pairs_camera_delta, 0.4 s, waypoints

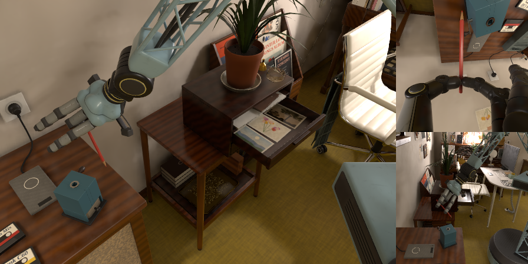R -308 -27 847, -64 36 68, -57 37 -74, 0, tips 0 -15 157, 30 108 169, 0 9 161, -30 108 169. Camera 1571, 0 -72 -69

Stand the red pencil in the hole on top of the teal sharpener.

position x=-9 y=+1 z=-48 rotation rx=+8.4 ry=-27.5 rz=-3.5 grip=-1 thumb thumb_x=+0 thumb_y=+3 thumb_z=-1 index index_x=+0 index_y=-8 index_z=+5 middle middle_x=+0 middle_y=-4 middle_z=-2 ring ring_x=+0 ring_y=-7 ring_z=+4
